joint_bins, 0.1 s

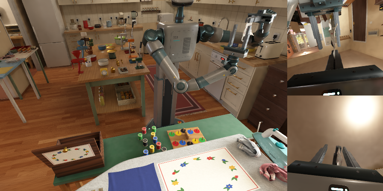R joints 43 -16 -61 87 34 62 -144, 459 200 1465, 0 0 100, 94 35 0, 65. L joints 50 74 -14 128 134 -38 157, 472 217 1502, 35 -94 0, 94 35 0, 2. Torso joints 845. Base. Camera 1242 -607 1633, -82 21 -54, 27 96 -3

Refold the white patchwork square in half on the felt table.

130 127 128 125 128 129 129 91 128 128 128 128 128 128 128 0 128 128 128 128
